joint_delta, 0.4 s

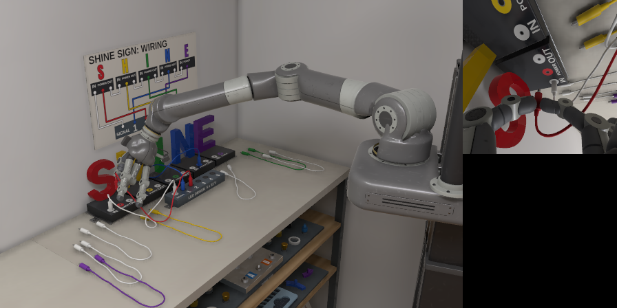R joints 38 88 76 68 118 -50 84, 870 44 98, 45 36 -82, -68 73 -6, 4, tips 0 -17 160, 30 126 155, 0 10 160, -30 123 159. Torso joints 875. Base. Camera 57 1248 804, 31 -86 -40, -94 -34 -1

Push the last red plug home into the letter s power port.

R503510476523469538514496t500525481i500500501m500465469r500503497 B500500500
